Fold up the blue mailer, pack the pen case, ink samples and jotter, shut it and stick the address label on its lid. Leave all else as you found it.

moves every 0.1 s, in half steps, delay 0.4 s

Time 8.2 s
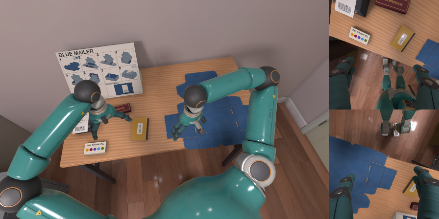C559 R517672326501600500410501455126t500425646i512574647m488574647e584628354 L437660324500600500589500545126t500575645i512426647m488426647e402616260

hold
R500494500e496504505 L500494500e496506505
R500480500e489508509 L501480498e491510511
R500466500502500501500e487500510 L501464498502500501500e490504515
R501452498e486486507 L498450499e494494513
R501442498e486478504 L500440497e500484513
R501446498e490472499 L501446498500500500500e502478510
R500452500e494468495 L500450500e505472507
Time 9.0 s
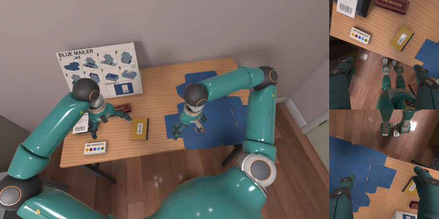C559 R517669326501600501411501455126t500425646i512574647m488574647e583629355 L437657324500600500589500545126t500575645i512426647m488426647e401617262

R500458500e497468495 L500456500e506472502
R500462500e498472493 L500464500e504474501
R500466500e499472492 L500468500e506474500
R499474502e503476490 L500476503e507478498
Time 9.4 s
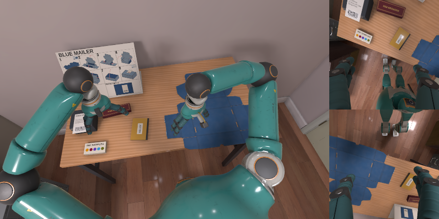C559 R517657326500600501410501455126t500425646i512574647m488574647e581624355 L437644324499600501589500545126t500575645i512426647m488426647e401614264

R499492502498500499500e498496496 L498496506498500499500e503500505
R497504503e496510502 L499508504e501512508
hold
L500492500500500500500
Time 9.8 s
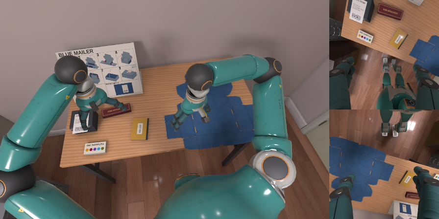C559 R517648326500600501410501455126t500425646i512574647m488574647e581616353 L437635324499600501589500545126t500575645i512426647m488426647e402607265

hold
R501498498
B499498498
B498494494
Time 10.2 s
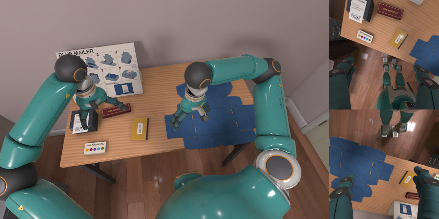C559 R517648327501600500411501455126t500425646i512574647m488574647e580618353 L437637325500600500589500545126t500575645i512426647m488426647e402609266

B496489488
B493483482
B491477477
B489473473
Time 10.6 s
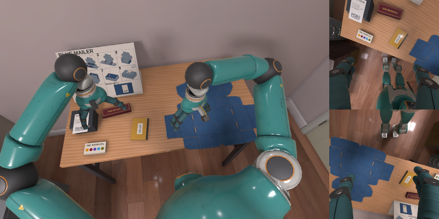C559 R518648327501600501410501456126t500425646i512574647m488574647e582618353 L438637325500600499590500544126t500575645i512426647m488426647e404608267

B488470469
B487467466
B486466464
B485465463
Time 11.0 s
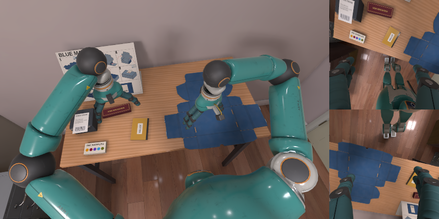C559 R532648328501600501408501461126t500425646i512574647m488574647e594618351 L452636331500600499592500539126t500575645i512426647m488426647e412608273

B485466464
B486467465
B487469468
B489472471
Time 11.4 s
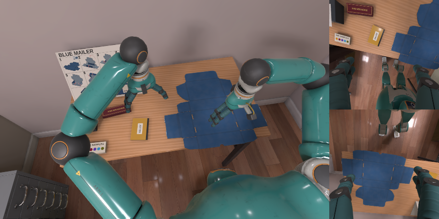C559 R557648327501600500404501471126t500425646i512574647m488574647e621618344 L478636339500600499596500529126t500575645i512426647m488426647e432608285

B491477475
B493481480
B494486486
B497492492
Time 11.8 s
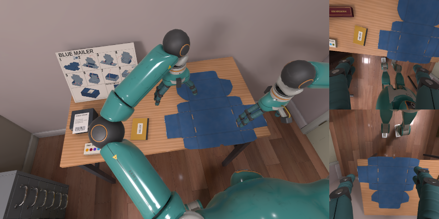C559 R583648324501600500402501481126t500425646i512574647m488574647e648618334 L505636344500600499598500519126t500575645i512426647m488426647e454608295

hold
hold
L496502502
hold
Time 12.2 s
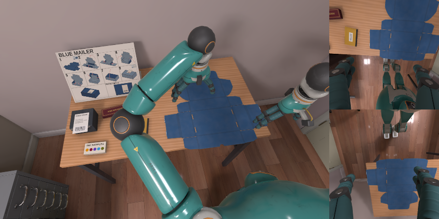C559 R596648321501600500401501486126t500425646i512574647m488574647e664618327 L520636345500600499599501513126t500575645i512426647m488426647e467608301

hold
hold
L502502501
L506506500500500497500
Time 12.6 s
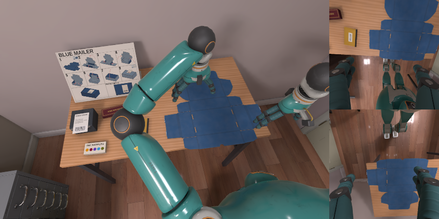C559 R596648322501600500401501487126t500425646i512574647m488574647e664617326 L519636345500600499599500513126t500575645i512426647m488426647e468608301

L513510500498500493500
L520514501499500489500e494506498
L526520501499498486500e494504498
L531524498497498485500e493506496
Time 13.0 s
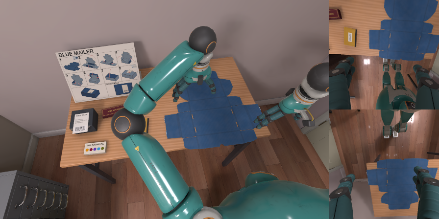C559 R596648322501600500401501487126t500425646i512574647m488574647e664617326 L520637345500600499599500513126t500575645i512426647m488426647e468608301

L539526497497498482500e494514500
L545526496497496476500e494512500
L549532495494494474500e491514498
L553530493493492471500e490520499
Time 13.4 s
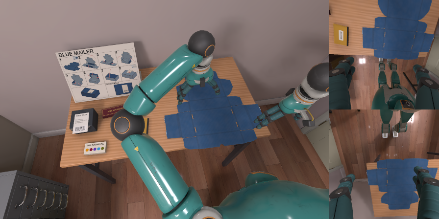C559 R596648321501600500401501487126t500425646i512574647m488574647e664618326 L525641345509600498599492514126t500575645i512426647m488426647e468610301

L559530490492490467500e488520498
L560530488487488466500e487522497
L563522488487486463500e488518495
L564524486484482460500e487520494
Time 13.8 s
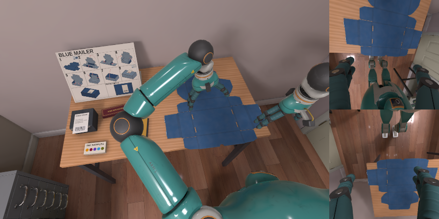C559 R596648322501600500401501487126t500425646i512574647m488574647e665617326 L536647344526596495595475518126t500575645i512426647m488426647e466612301

L564518486481478460500e487522494
L563514488477476459500e485528495
L559510493475472458500e484530494
L554506499473466458500e484528491
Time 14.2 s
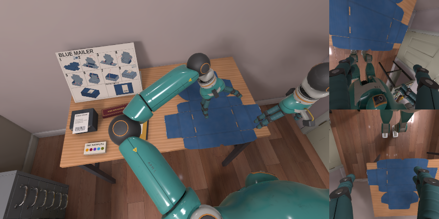C559 R596648321501600500401501487126t500425646i512574647m488574647e664617326 L550653341551585491583453531126t500575645i512426647m488426647e464617300

L547502503470464458500e483524489
L539506510467460459500e483528489
L530508518464456459500e483530489
L519508527462454462500e483528489
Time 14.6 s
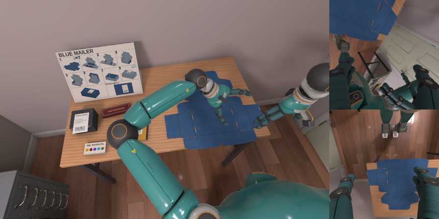C559 R596648322501600500401501487126t500425646i512574647m488574647e664618326 L564655339576564491557439555126t500575645i512426647m488426647e461622299

L508512533462450465500e486526488
L500516537462450468500e486524488
L493518539465450470500e489522491
L489524541468448476500
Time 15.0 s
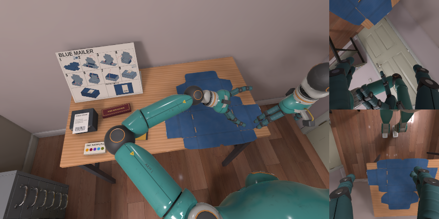C559 R596648322501600500401501487126t500425646i512574647m488574647e665618326 L572656342593537505517446583126t500575645i512426647m488426647e457628297

L486522538473450482500
L486524532478454489500e503508503
L486526525481456497500e509508508
L489528517485460508500e514500515
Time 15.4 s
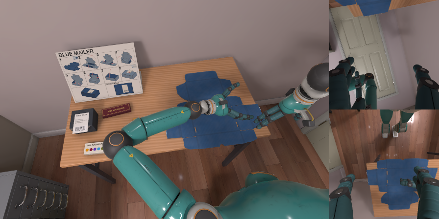C559 R596648321501600500401501487126t500425646i512574647m488574647e664618326 L572659351592520533473473592126t500575645i512426647m488426647e455633295

L489532507487466518500e518494518
L491534495488472526500e523488522
L493536484489478535500e525482524
L491540471488486542500e529482525
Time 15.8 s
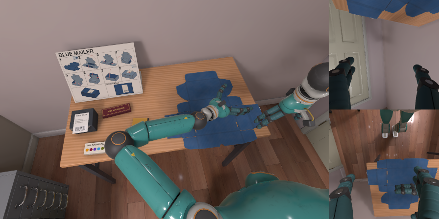C559 R596648321501600500401501487126t500425646i512574647m488574647e665617326 L569665358577523559441489580126t500575645i512426647m488426647e456635296

L488538461487492546500e530480523
L483542452486498551500e530480523
L480536446486504554500e531476522
L476534442484508552500e528480519
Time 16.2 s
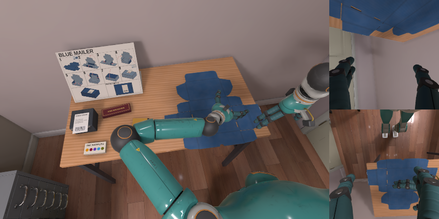C559 R596648321501600500401501487126t500425646i512574647m488574647e664618326 L566673356557544569430481569126t500575645i512426647m488426647e460633300

L470526443486510551500e527478515
L467526443485512548500e525482514
L467518446486514544500e524482512
L468516451488514542500e522486514
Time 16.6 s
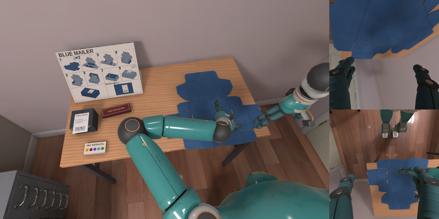C559 R596648321501600500401501487126t500425646i512574647m488574647e664618326 L561682345536568564442463572126t500575645i512426647m488426647e466629305

L468510457489512538500e522486511
L472504463490512533500e519486508
L473502469489510528500e513490506
L478502476492508522500e512494505
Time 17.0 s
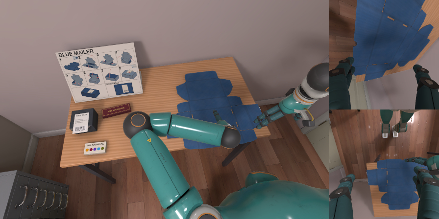C559 R596648321501600500401501487126t500425646i512574647m488574647e664618326 L554687332515583554465454581126t500575645i512426647m488426647e471625308

L486500483494506516500
L491500489497504510500
hold
L498500499
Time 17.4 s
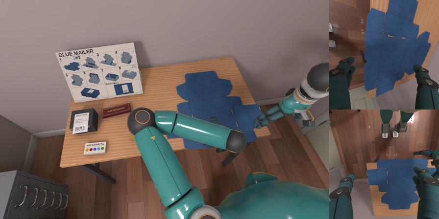C559 R596648321501600500401501487126t500425646i512574647m488574647e664618326 L547688325499588547483454587126t500575645i512426647m488426647e475622309

L500500500500500500500
L500500500
hold
Rt500498499i500502499m500502499
Rt500491495i500509496m500509496
Rt500482488i500519489m500519489
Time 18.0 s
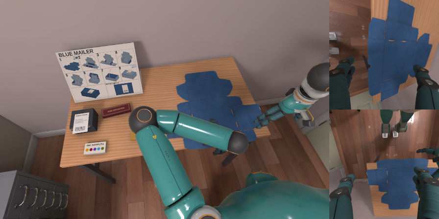C559 R596648321501600500401501487126t500425646i512574647m488574647e665617326 L545688323494589545488454588126t500575645i512426647m488426647e476621310

Rt500477483i500524485m500524485
Rt500481484i500521485m500521485
Rt500489490
hold
Ri500502498m500502498
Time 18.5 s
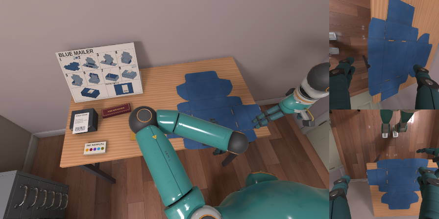C559 R596648321501600500401501487126t500413638i512586641m488586641e665617326 L545688323494589545488455588126t500575645i512426647m488426647e476621310

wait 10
R486534525e501496498 L500530500t500492500i500508500m500509500
R473566550e500496500 L500558500t500488500i500512500m500512500
R471578562502502501500e491516508 L500570500t500489500i500511500m500511500
R471576562e485534514 L500562500t500491499i500511499m500511499
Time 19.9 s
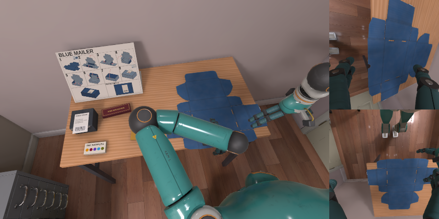C559 R596648321501600500401501487126t500398626i512601629m488601629e665617326 L545688323494589545488455588126t500575645i512426647m488426647e476621310

R471578559 L500540500t500493500i500511500m500511500
R469578558502500501500 Lt500494500i500511500m500511500
R471578559503500503500 Lt500494500i500512500m500512500
R471578559 Lt500493499i500512496m500512496
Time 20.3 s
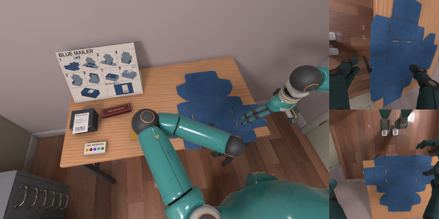C559 R592659330501600500401501487126t500398626i512601629m488601629e664618327 L545698323494589545489455588110t500564646i512437647m488437647e477629311

R471576559502502501500 Lt500492500i500512492m500512492
R469576561504502501500 Lt500492500i500508492m500508492
R469576561 Lt500491497i500505493m500504493
R471578559 Lt500491494i500504494m500503494
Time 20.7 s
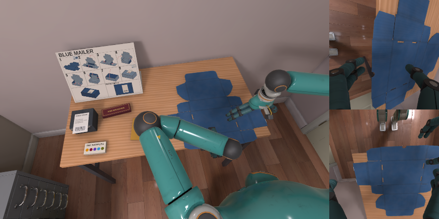C559 R585677343500600501401500487126t500398626i512601629m488601629e658628331 L545703323494589545488454588089t500556646i512450647m488450647e478632312

R471578559 Lt500491490
R472572555503502503500 Lt500495493
R483542533 Lt500496494i500500499
R494514510 Lt500498497
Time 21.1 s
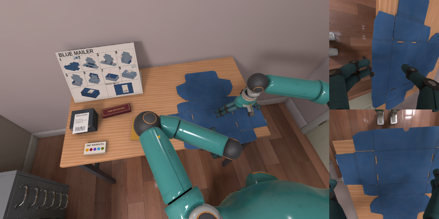C559 R579694357500600502401500488126t500398626i512601629m488601629e650638333 L545703323494589545488454588066t500546645i512463638m488463638e478632312

Lt500499502i500502499m500503499
Lt500501502i500499500m500500499
Lt500500499i500500499m500501500
Lt500499496i500499500m500499500
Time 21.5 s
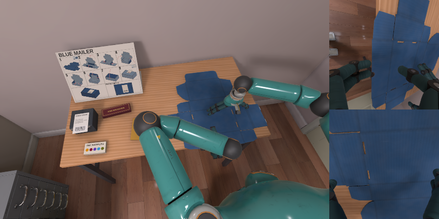C559 R574708367499600503401500489126t500398626i512601629m488601629e642646334 L545703323494589545488455588054t500536635i512466634m488465634e478632312

R500498500 Lt500499497
L497500500
hold
hold
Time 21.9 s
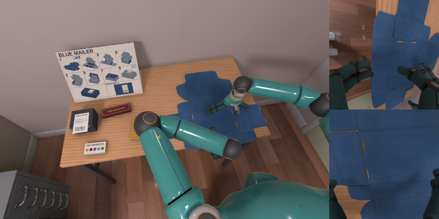C559 R574708367499600504401499489126t500398626i512601629m488601629e642646334 L545703323494589545489454588053t500536634i512466633m488466634e478632312

hold
R500536497 L494530500
R500570497 L489554501
R503572497 L490542499
R500546500
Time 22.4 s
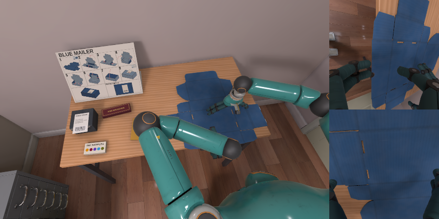C559 R574708367499600504401499489126t500398626i512601629m488601629e642646334 L544703323494589545488454588052t500535633i512466633m488466634e477632312

R500532500
R500524497
R499520489498496499500
R499520483497490500500
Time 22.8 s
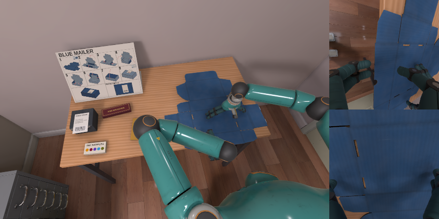C559 R574720367499600504401499489126t500398626i512601629m488601629e641653333 L543711323494589545489454588053t500535633i512466633m488466634e476638311

R499524486497494500500
R501526496498502499500m500501499
R503528497m500501499
Rt500501501
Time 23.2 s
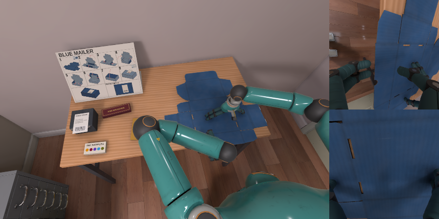C559 R573722367499600504401500488126t500398625i512602629m488602629e641653333 L543711322494589545489454588053t500535633i512466633m488466634e476637311

hold
hold
Rt500502501m500501499
hold
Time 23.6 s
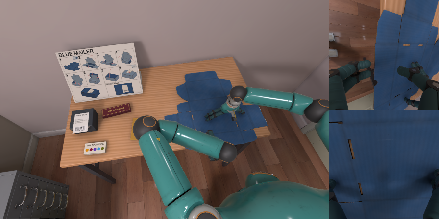C559 R573722366499600504401500487126t500397625i512603628m488602629e641654333 L543711322494589545489454588053t500535633i512466633m488466634e476638311

L500498506
Rt500502501i500499501 L499498507
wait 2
Ri500498502
Rt500501501i500497502 L500504503
L498524509500502500500
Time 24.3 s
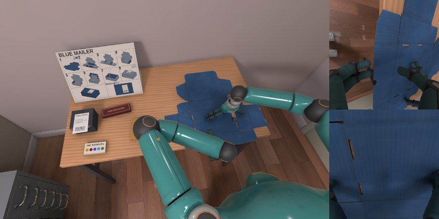C559 R573722366499600504401500487126t500398625i512604627m488603628e641654333 L543711323494589545489454588053t500535633i512466633m488466634e476637311

L497544513
Ri500497502 L497550513500502500500
L498542512
Rt500502502i500497502 L499522523
L497500534498500499500
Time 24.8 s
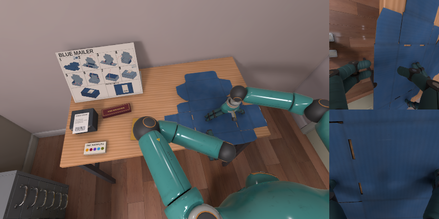C559 R573722366499600505401500487126t500397625i512603628m488603628e641654333 L543714323494589545489454588053t500535633i512466633m488466634e476639311

L491472535491502495500
Rt500503502 L487452528482504490500
Rm500501500 L486444532478504489500
L485446542476504488500
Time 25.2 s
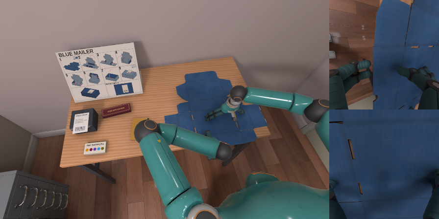C559 R573722366499600504401500487126t500397625i512603628m488602628e641654333 L542721327495589545490455588053t500535633i512466633m488466634e476644310

Rt500503502 L484456552476504485500m500504499
Rm500498501 L481468560476504485500i500503500m500505499
L478482566476502485500i500504500m500506499
Rm500498501 L480496570476502485500
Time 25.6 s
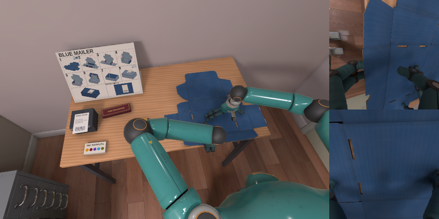C559 R573722366499600504401500488126t500398625i512603628m488604628e641654333 L540711334503595531489470595056t500535633i512463634m488462634e468632306

Rm500498501 L480512567476502485500i500505499m500507499
Ri500497503m500498501 L480524564479502487500i500505499
Rt500503503 L483534557485500493500i500506499m500506499
Ri500496503 L489536546
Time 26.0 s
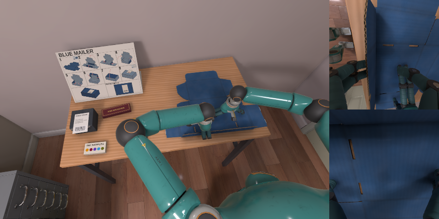C559 R573722367499600505401500488126t500398625i512603628m488603628e640654333 L537706345513598515488486598055t500535633i512463634m488463634e465630304

L495526527i500507498
R504528495497498500500t500504503 L496518517i500510499m500504499
Ri500496503 Li500512499
Li500514499
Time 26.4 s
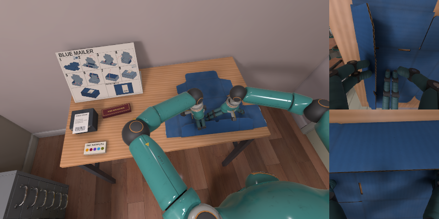C559 R573722367499600505401500488126t500397625i512604628m488602628e640654333 L534711356521598502488501599054t500535633i512462634m488467634e468635306

L495514509i500515499
L500500494506500502500i500516499m500506500
L503486479507500504500i500517498m500506500e482476487
Rt500505503 L507478464513500506500i500516498e479466485
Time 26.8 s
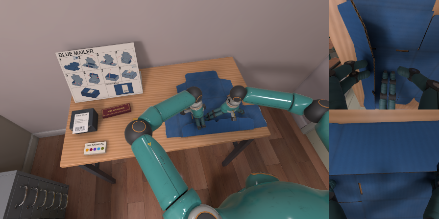C559 R573722366499600505401500488126t500397625i512602628m488602629e640654333 L534712357521598500488502599057t500535633i512459633m488464633e470637307

L511480454516502509500m500498500
L514488449519500511500i500505499m500496501
Rm500500499 L512496449519498511500i500501500
Rt500504503 L496506452513500506500i500498500
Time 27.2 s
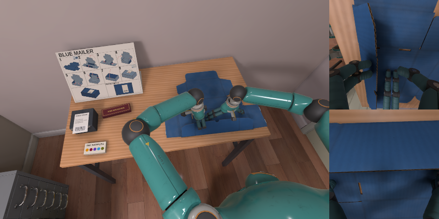C559 R573722367499600504401500488126t500397625i512602628m488602629e641654333 L535708353518598506488497599048t500535633i512471633m488470633e467633305

L477512456505500497500i500496501m500499500
Rm500501499 L445518469493502486500i500493501
L420520479483504477500i500492501
Rt500505504 L410522486479504472500e431502420
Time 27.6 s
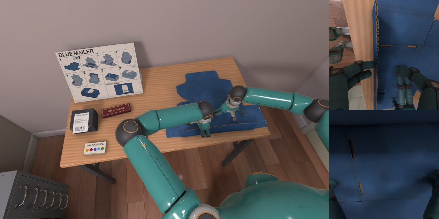C559 R573722367499600505401500488126t500398625i512603628m488602629e641654333 L536707342512598519489483598048t500536633i512475632m488466634e463629303

L414520487481502473500i500496501
L447512494487500484500
L483504499495502493500
Rm500501499
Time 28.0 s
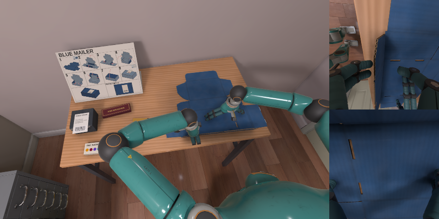C559 R573722367499600505401500488126t500398625i512603628m488602629e641654333 L521711335527596509489494599052t500535633i512468633m488466634e449630288

L500502503
L500504503
L496514505499502502500
L494524510499504502500
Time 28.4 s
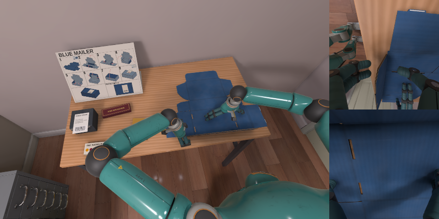C559 R573722367499600505401500488126t500398625i512603628m488602629e641654333 L515712334535594504489500599052t500535633i512466634m488466634e445631283

Ri500495503 L494520529
L495510546
L499496554
Ri500496503 L504486554
L514482551e525496532
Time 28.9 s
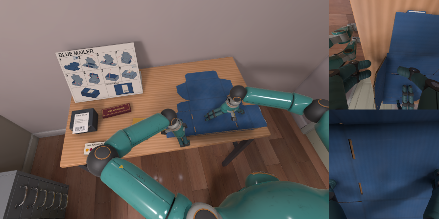C559 R573722367499600505401500488126t500398625i512603628m488602628e641654333 L514714335534594503490500600052t500535633i512466634m488466634e446632284

L525486548
L536488541
L545494533m500502499
L550498522
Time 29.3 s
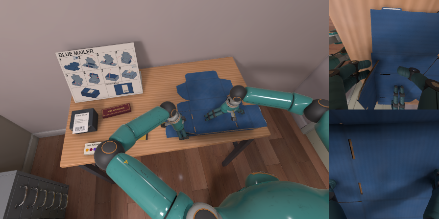C559 R573722367499600504401500488126t500398625i512602629m488602628e641654333 L514714345534594503491500600053t500535633i512466634m488465634e450635289

Rt500506505 L553504511m500503499
L552510500
Ri500495504 L552516492e523502519
L547520479e517502514
